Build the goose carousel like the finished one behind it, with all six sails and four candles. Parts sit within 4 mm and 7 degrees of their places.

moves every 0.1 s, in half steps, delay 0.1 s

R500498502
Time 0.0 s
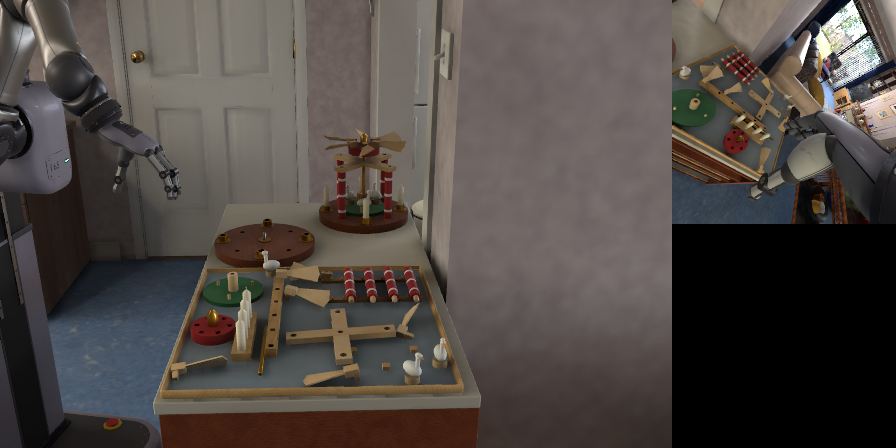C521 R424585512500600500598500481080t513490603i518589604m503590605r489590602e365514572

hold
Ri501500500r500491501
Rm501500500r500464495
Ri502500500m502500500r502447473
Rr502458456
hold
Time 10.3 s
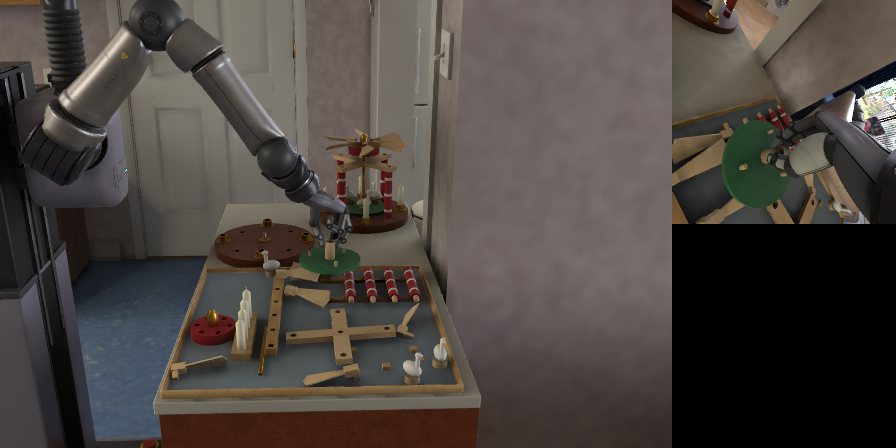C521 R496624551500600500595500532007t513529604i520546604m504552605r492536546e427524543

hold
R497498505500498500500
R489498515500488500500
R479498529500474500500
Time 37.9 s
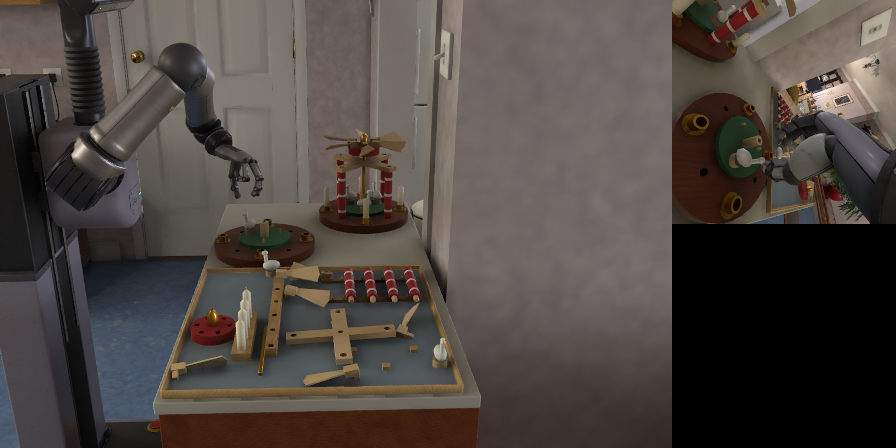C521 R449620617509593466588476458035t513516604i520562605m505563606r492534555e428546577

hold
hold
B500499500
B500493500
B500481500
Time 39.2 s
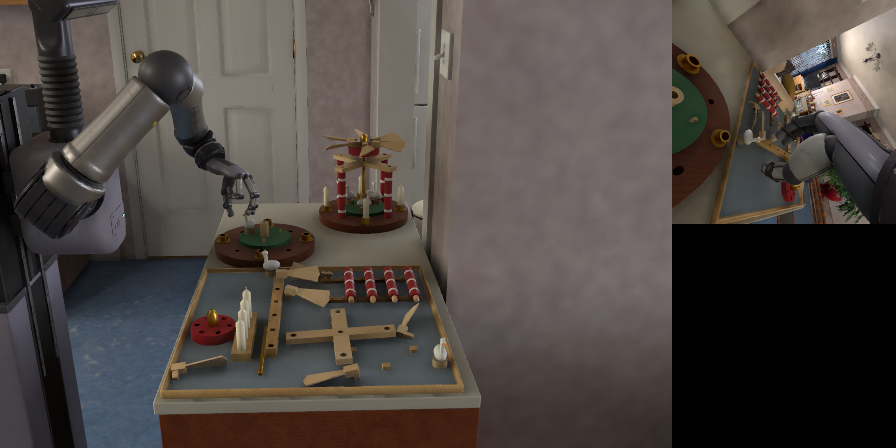C521 R451620579509593466588476458035t513516604i520563605m505563606r492534555e429546539

B500451499
B500462500
B500476500
B500489500
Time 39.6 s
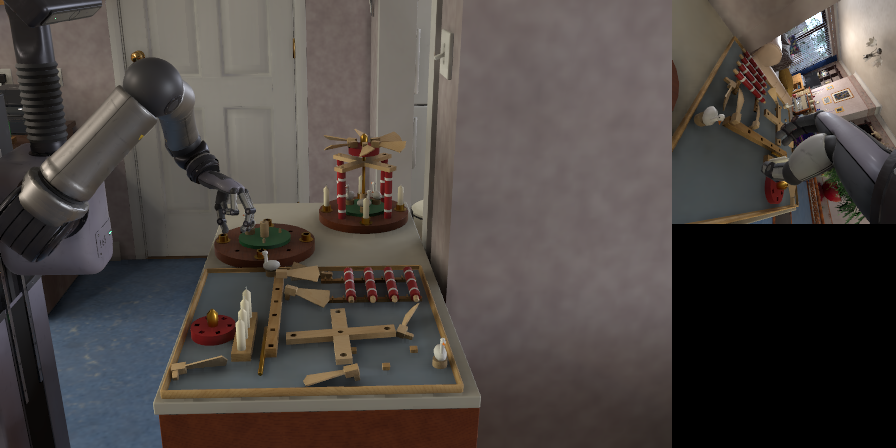C521 R451620557509594466588476458035t513516604i520563605m505563606r492534555e429546518

hold
hold
hold
hold
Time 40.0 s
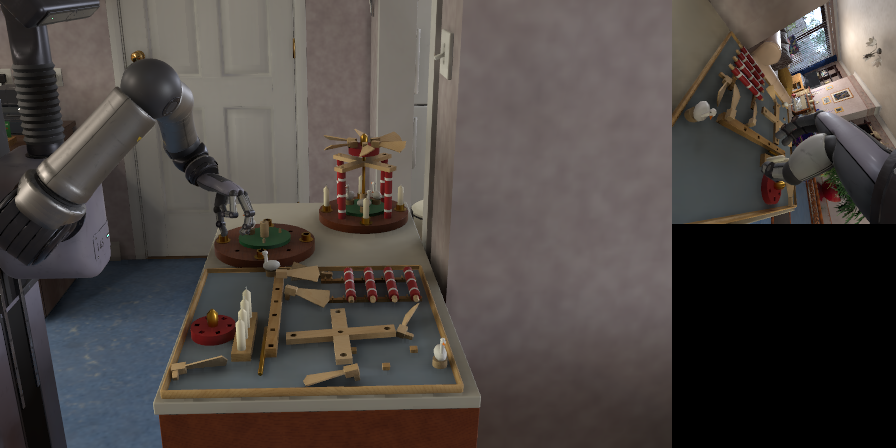C521 R451620556509593465588476458035t513516604i520563605m505563606r492534555e429546515

hold
hold
hold
R520500500511500496500
R543500499525500491500
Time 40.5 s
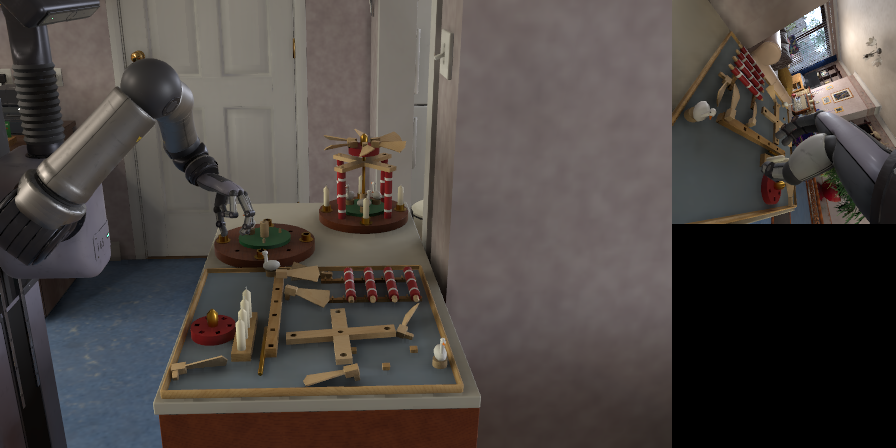C521 R451620555509593466588476458035t513516604i520563605m505563606r492534555e429546515

R575502499542500485500
R597502496553500481500
R616500491561498477500
R625498485562494475500
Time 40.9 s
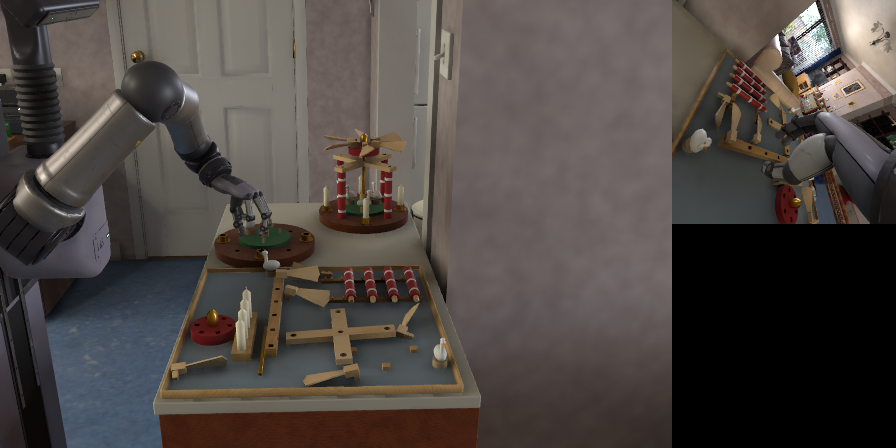C521 R462620556516598485586479454035t513516604i520563605m505563606r492534555e432547507

R629494474560492472500
R630492465555490470500
R628490456549486468500
R624490448542484467500
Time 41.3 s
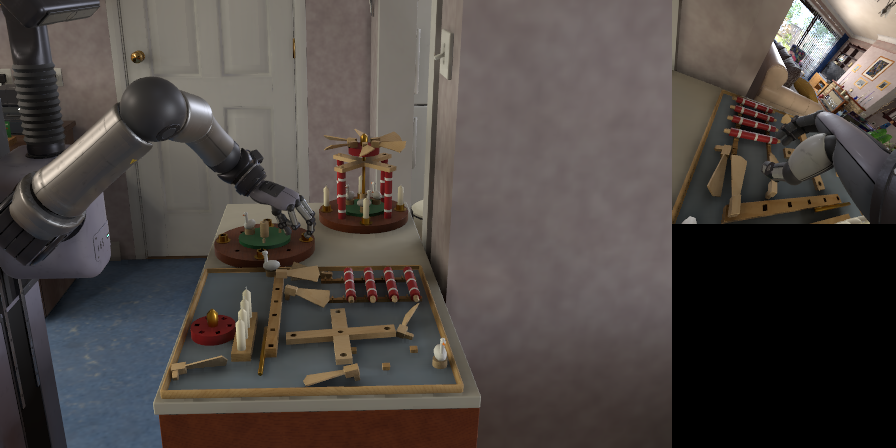C521 R484619554530593520585484450035t513516604i520563605m505563606r492534555e435550490

R620488437534480468500
R616488429527478470500e501558406
R612492420517474472500
R607494413509472476500
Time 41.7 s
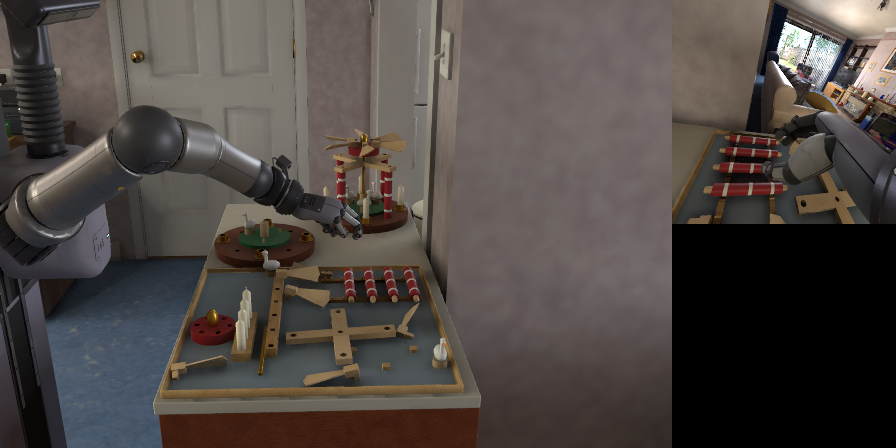C521 R506617545541580544587479455035t513516604i520563605m505563606r492534555e437558474

R600500402502470481500
R591506398493470487500
R582514391487468495500
R573518389480468502500
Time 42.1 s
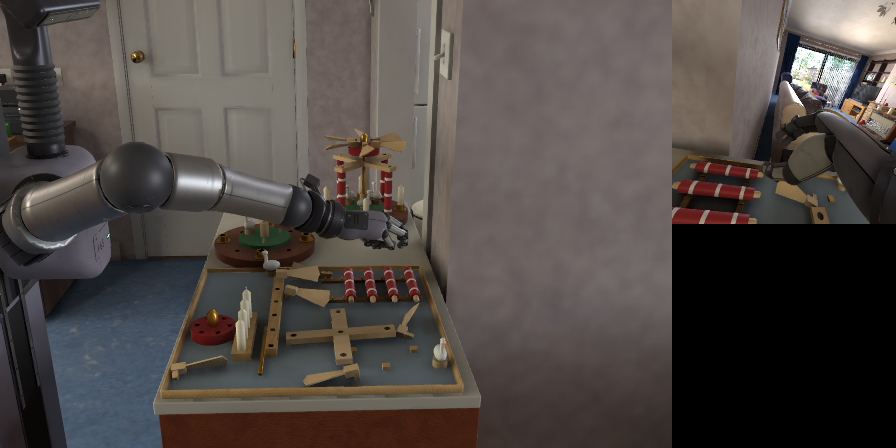C521 R524617529542573553591470470035t513516604i520563605m505563606r492534555e435567462

R562524385474470511500
R551524381469472519500
R541524379464476526500
R532522377462480532500
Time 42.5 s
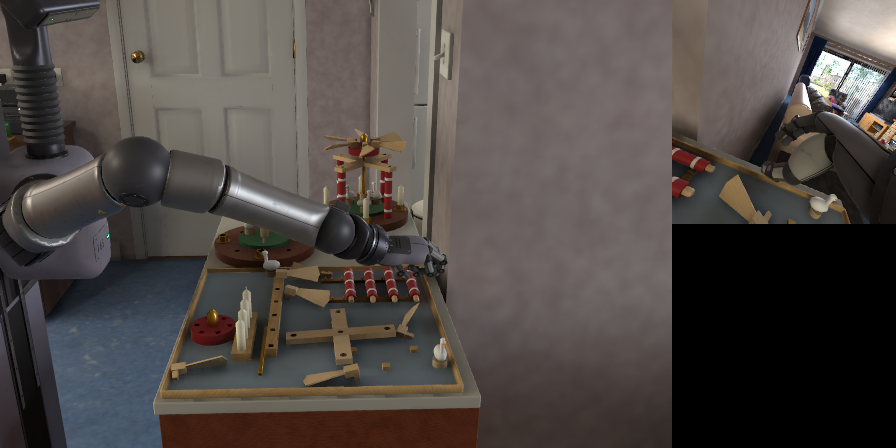C521 R535622509529582549596472491035t513516604i520563605m505563606r492534555e436563467

R525528381461486539500
R517536392461490541500
R510546429470494531500
R503550465481496518500
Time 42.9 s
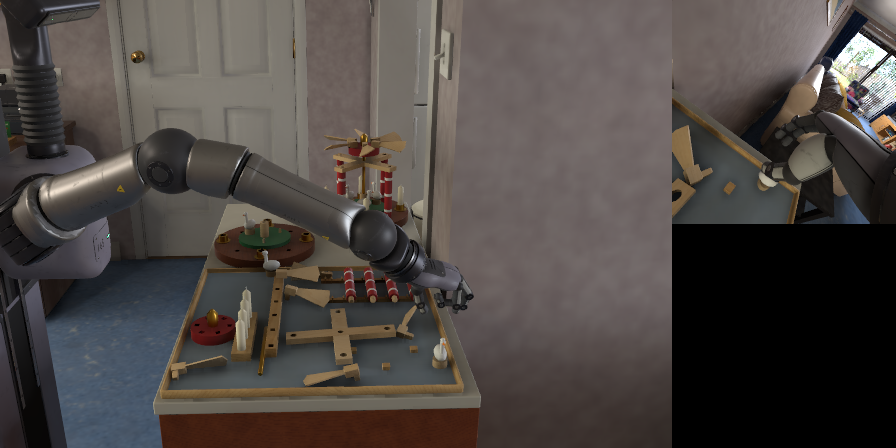C521 R540628488506595532600492505035t513516604i520563605m505563606r492534555e444567482

R498538492
hold
hold
hold
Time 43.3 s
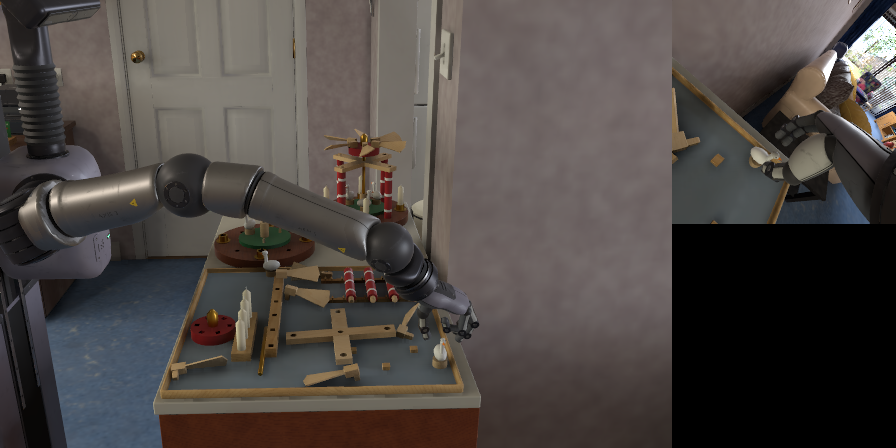C521 R540635483498597524600500507035t513516604i520563605m505563606r492534555e447575483

hold
hold
hold
R496494503
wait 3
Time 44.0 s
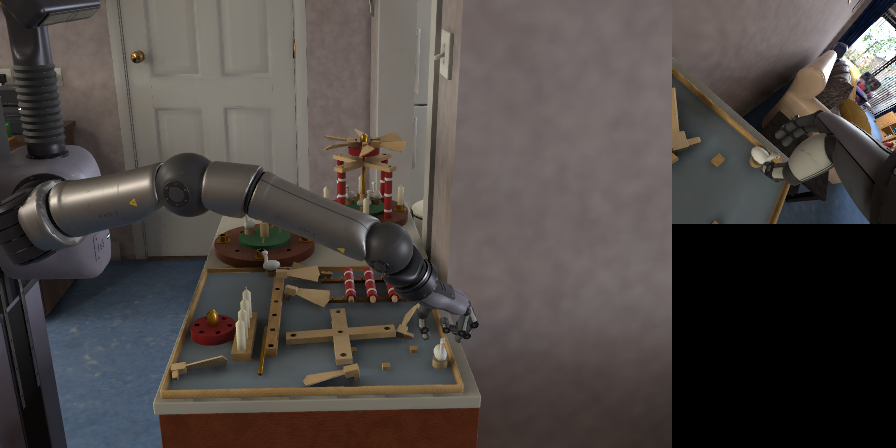C521 R540635483498597524600500507035t513516604i520563605m505563606r492534555e447574483

R497514507
R498528511
R497542513
R498540513
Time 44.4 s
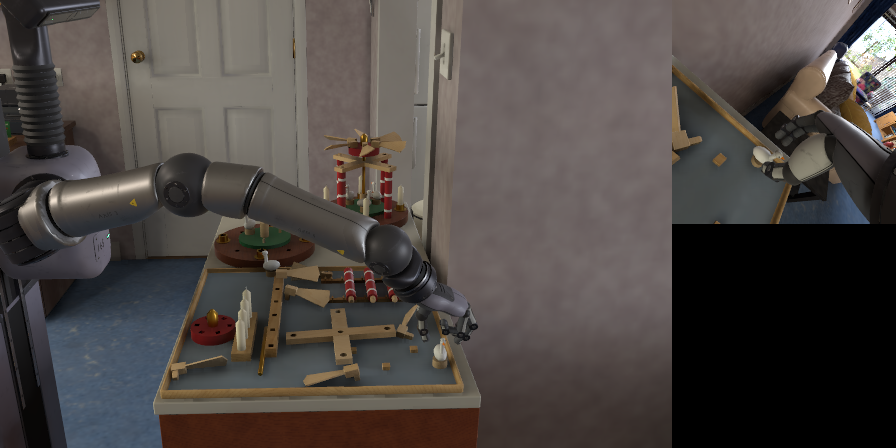C521 R540637484498597524600500507035t513516604i520563605m505563606r492534555e447575483

R498528509
hold
hold
Rt500504500i499497500m500495499
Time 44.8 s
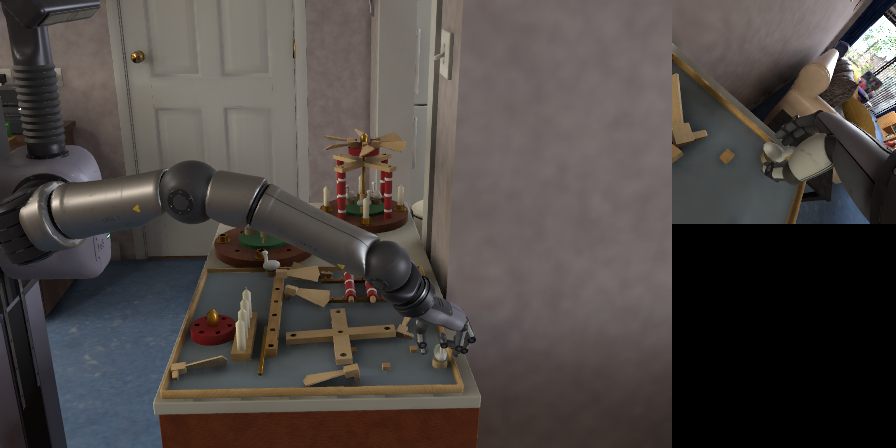C521 R540643485498597524600500507035t513516604i520563605m505563606r492534555e448577484

Rt500505500i499496500
Rt500505500m500495500
Rt500504500i500496500m500496500
Rt500504500i500496500m500496500
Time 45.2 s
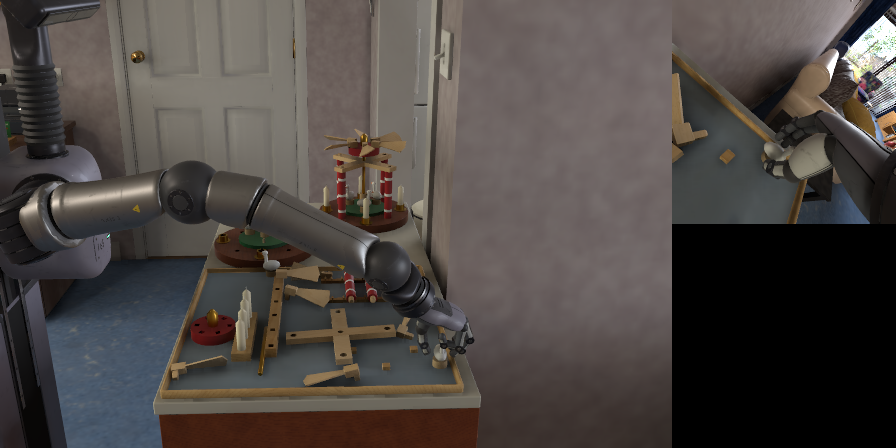C521 R540643485498597524600500507026t513520604i520559605m505559605r492534555e448577484

Rt500504500m500495500
Rt500504500i500496500
Rt500504500m500496500
Rt500504500i500496500m500495500
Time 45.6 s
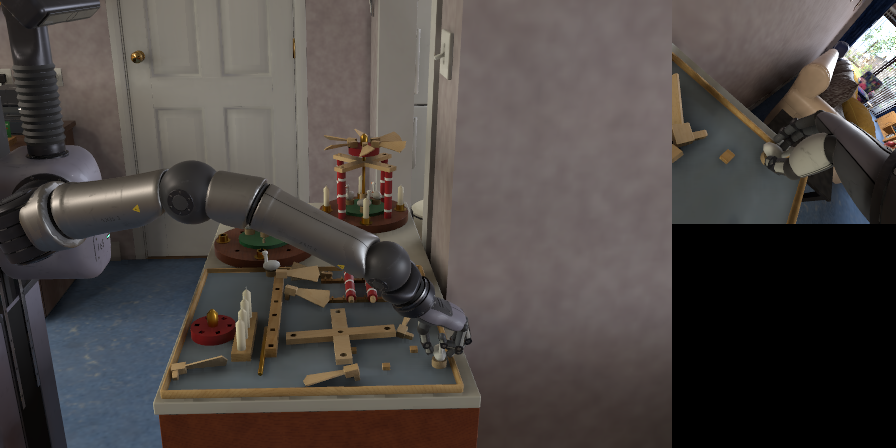C521 R540643485498597524600500507017t513524604i520555605m505553605r492534555e448577483

Rt500499500i500496500m501500500
hold
Rt500504499i500500499m500497499
Rt501513497i499498499m499494498r500500498
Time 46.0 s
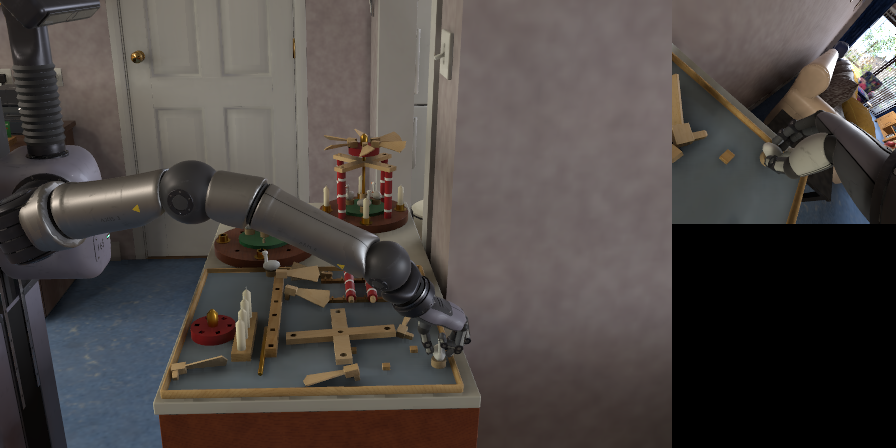C521 R540643485498597524600500507015t513524605i520551605m506553605r492534555e448577484

Rt501513497i499497499
Rt500513496i499496499m500493497r500500497
Rt500513496i500495498
Rr500500498
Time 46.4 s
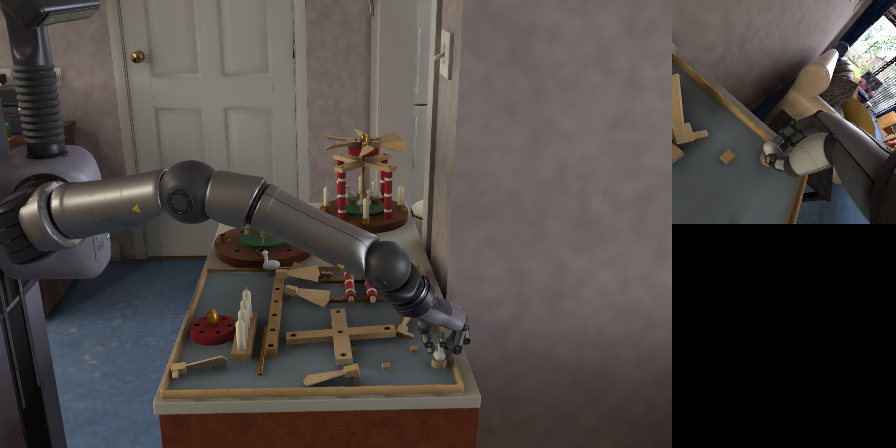C521 R540643485498597524600500507012t513527604i519551605m505552605r492534553e448577484

R498500502r500500498
Ri499496499r500500498
hold
Rr500500498
Rt500514495i499495498m499491496
Rt500516494i499494498r500501498
Rt501518493i499493498m499490495
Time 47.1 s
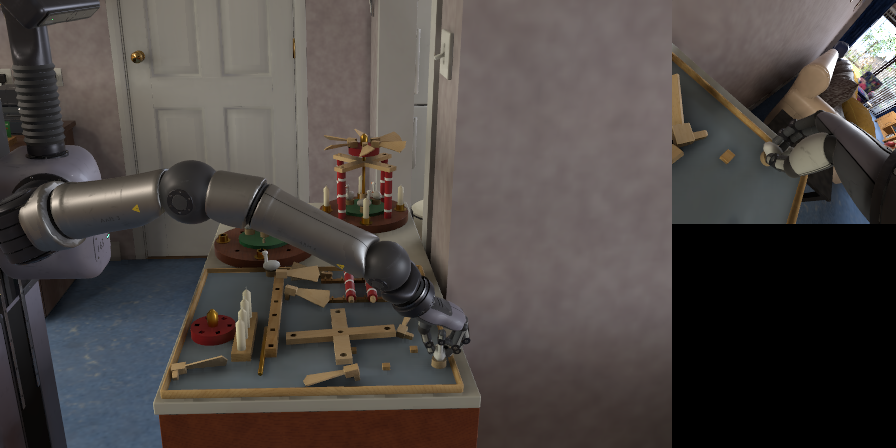C521 R540643485498597524600500507011t513527604i520551604m505552605r492535548e448577484

R498496502r500501499
R498480502t500517494r500501499
R498460502m500490496
R498448502
R498444502t501504499i500499500m500497499
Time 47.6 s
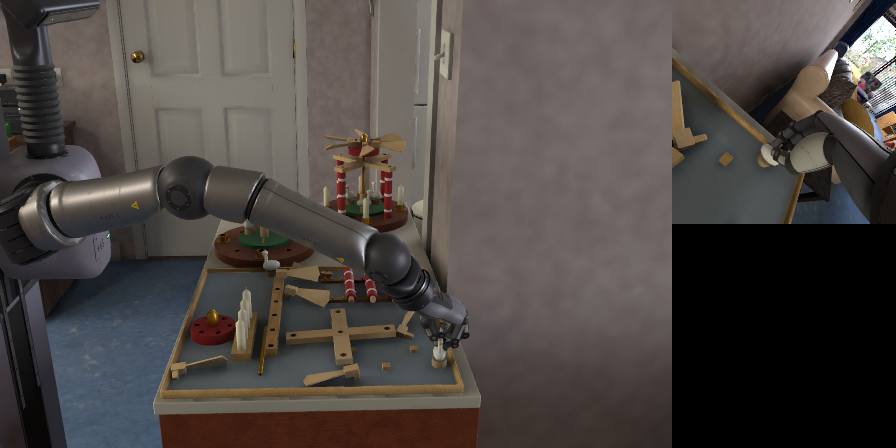C521 R540639485498597524600500507000t513539601i519546603m505545602r492536547e448576484

R498458500t501503499m500498500
Rt500493504i501502502m501502503r500498508
Rt499496504i501500502m501500503
R498496502t499498502i500498501m500498501
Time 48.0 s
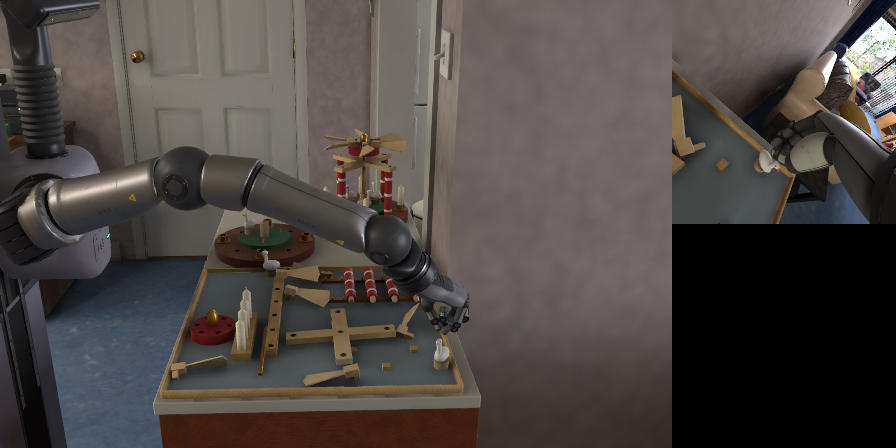C521 R540633485498597524600500507000t513535603i520547605m505545604r492534551e447573484

Rt500503500i500495500m500496500
Rt500502500m500499500r500500501
Rt500499500i500501500m500503500
Rt500491500i500509500m500510500
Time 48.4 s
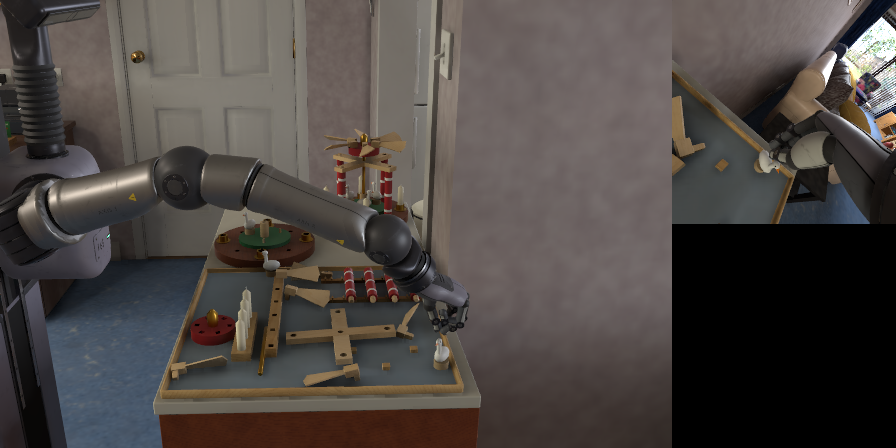C521 R540633485498597524600500507000t513535605i520544606m505543605r492534555e447572484

Rt500485500i500515500m500515500
Rt500485500i500514500m500514500
hold
R498498500
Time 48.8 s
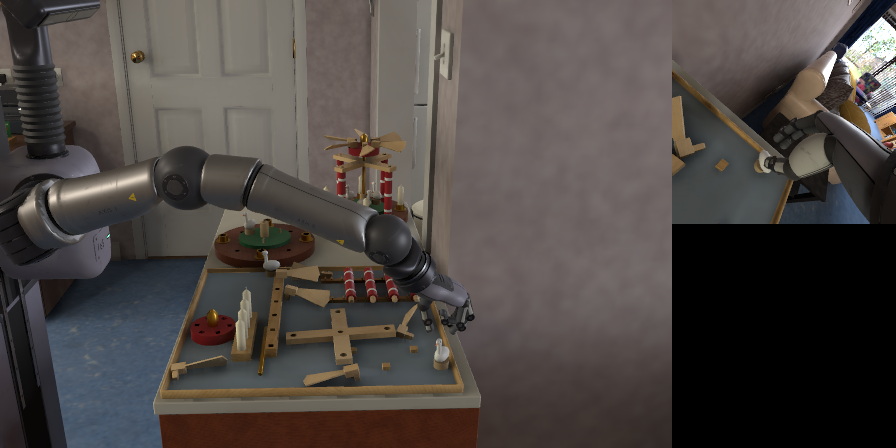C521 R540633485498597524600500507025t513521605i520558605m505559605r492534555e447572484

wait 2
R498498502
Rt500499500i500501500m500501500
R496490503501502494500t500497500i500503500m500502500
R495480505502506487500m500502500
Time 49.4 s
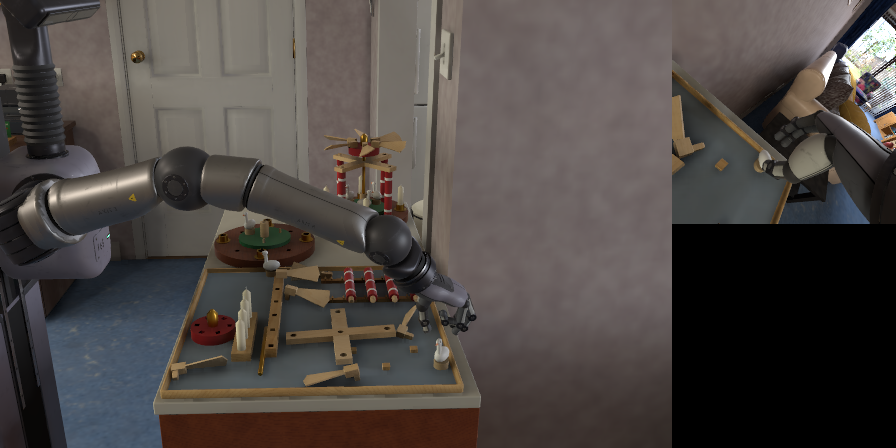C521 R540633485498597524600500507030t513518605i520561605m505561605r492534555e447573484

R489474508503514473500
R483478518502522459500
R480484522501532453500
R480488524496540452500
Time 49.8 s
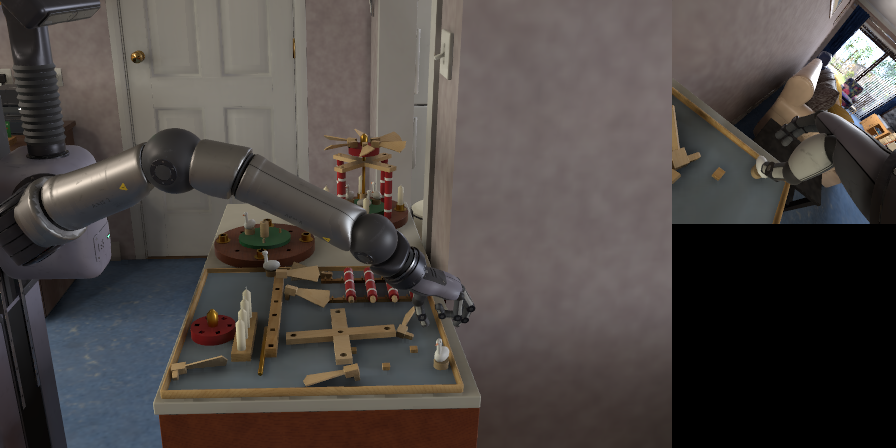C521 R539630486513596525599487501035t512515605i520563605m505563605r492534556e442564481

R484490520492550461500
R485492515486556470500
R486494511480560484500e509478553
R485500507475562497500e519478594
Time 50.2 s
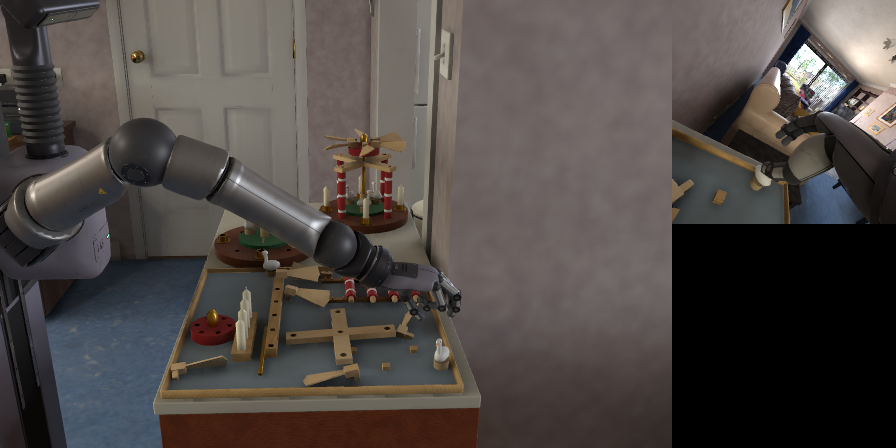C521 R538628489541590515590463476035t512515605i520563605m505563605r492534556e436559472

R490506500473560510500
R493512495473554520500
R501524494478540521500
R507538494487524515500
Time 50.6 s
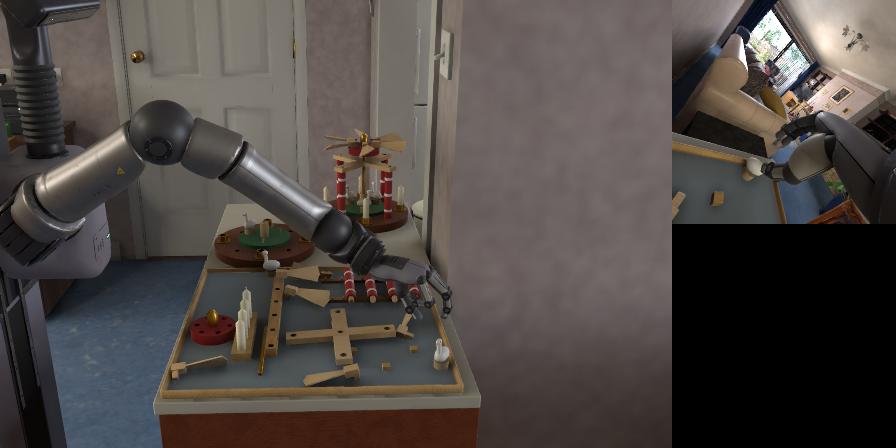C521 R536629488540591487578459452035t513515605i520563605m505563605r492534556e440557489

R509536492493512507500
R505522495
hold
hold
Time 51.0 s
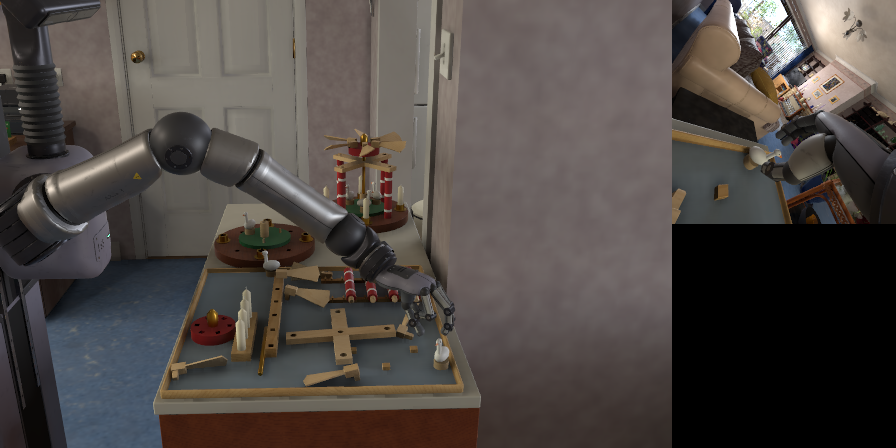C521 R537635487531592477575461446035t513515605i520563605m505563605r492534556e444563494

R504512499
R511528494
R514542491
R514542491
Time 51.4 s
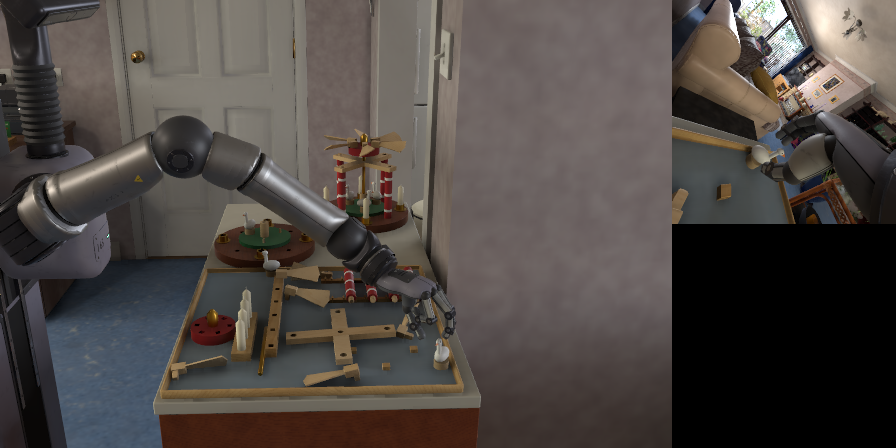C521 R538637486531592477575461446035t513515605i520563605m505563605r492534556e445564494

R509530494
R504514497500500498500
hold
Rt500505500i500495500m500496500
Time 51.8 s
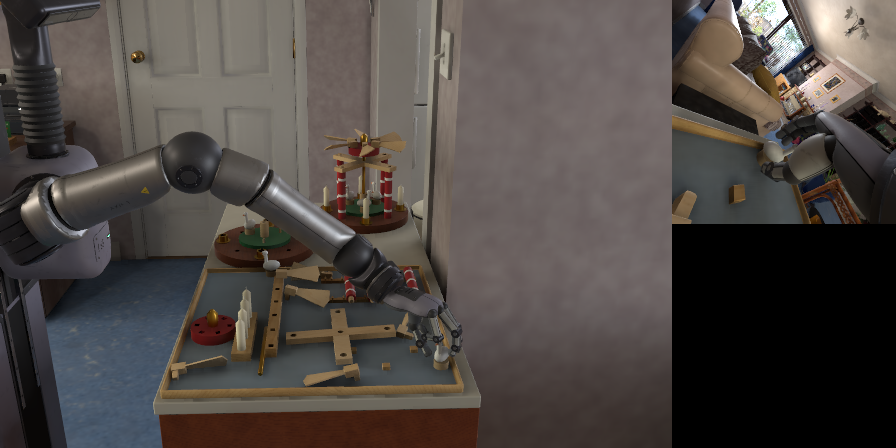C521 R540643485531592477575461446035t513515605i520563605m505563605r492534556e447570494

Rt500506500m500495500
Rt500506500i500495500m500495500
Rt500505500i500494500m500495500
Rt500505500i500494500m500495500
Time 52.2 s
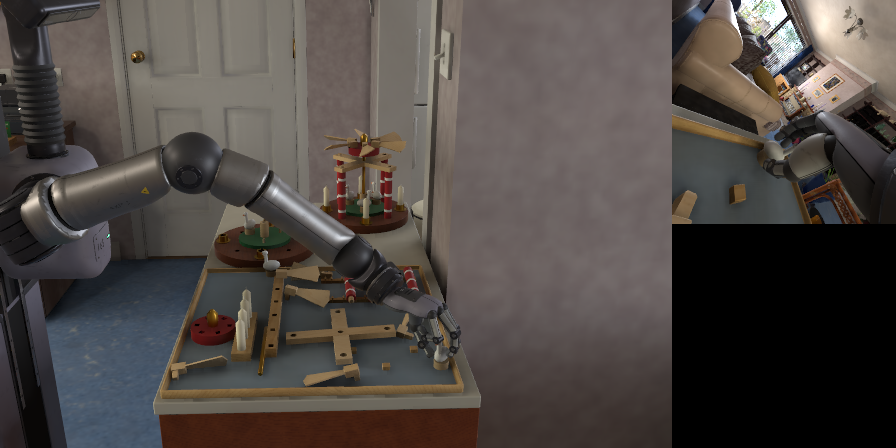C521 R540643485532592477575461446025t513520605i520559605m505558605r492534556e447570494

Rt500504500i500494500m500495500
Rt500504500i500494500m500495500
Rt500501500i500498500m500495500
Rt500504499i499497499m500499499
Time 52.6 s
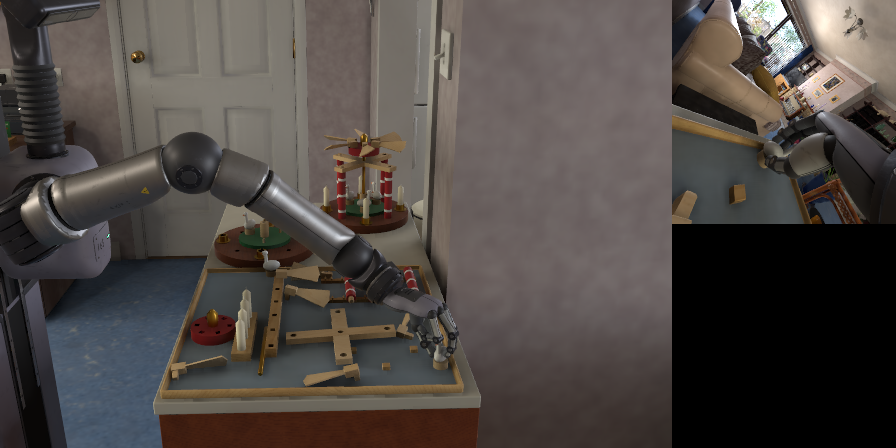C521 R540643485532592477575461446015t513524605i520552606m505553606r492534556e447570494

R498498502t501511497i499494498m500496498r500500498
Rt502518494i499491497m499493497
Rt502519493m499492496r500500497
Rt502519493i498490496m499491496
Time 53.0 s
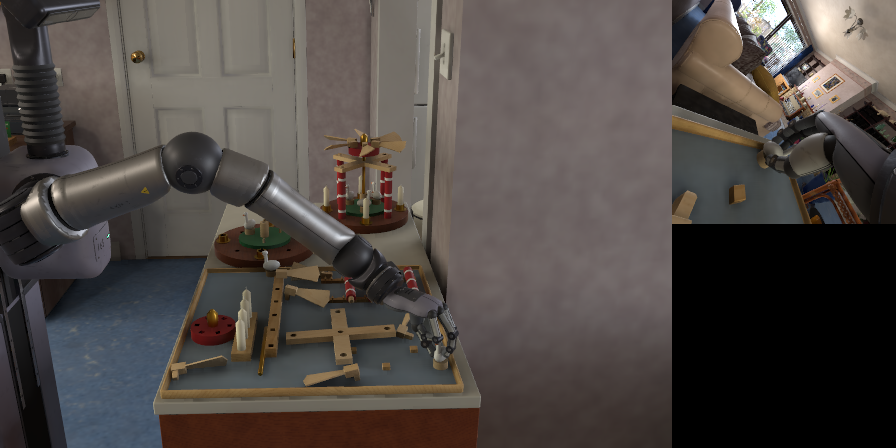C521 R540643485532592477575461446013t513526604i520551606m505552605r492534554e447570494

Ri497489496m500491496r500500498
Rt502516494r500500498
R500502500r500500498
hold
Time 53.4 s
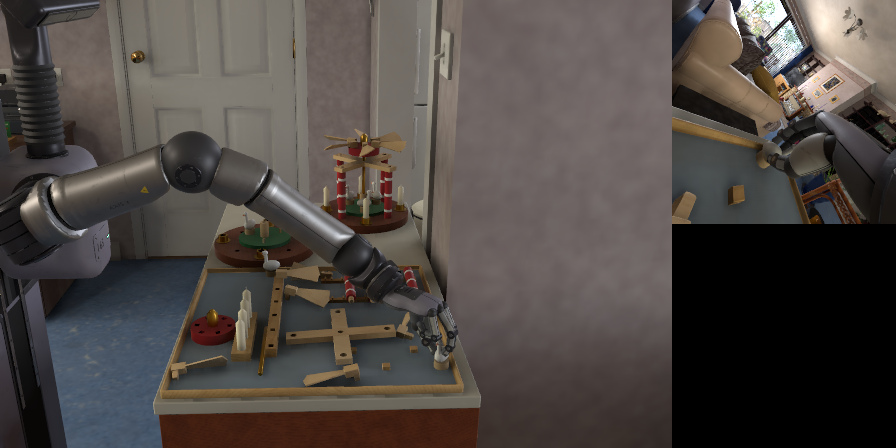C521 R540643485532592477575461446010t513528604i520551605m505551605r492534551e447569494

Rr500500498
hold
hold
R493482507500496500500t501515495r500501498
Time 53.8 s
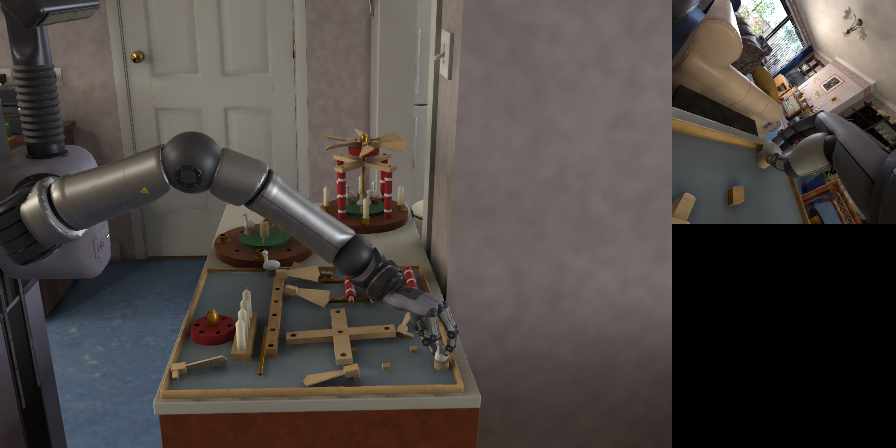C521 R540643485532592477575460446010t513528604i520551605m505551605r492534549e447570494

R484464522500490500500
R463456550500472500500
R441460581500454500500t501504499i500498500m500498500r500501500
R423466603502442500500t501504499m500499501
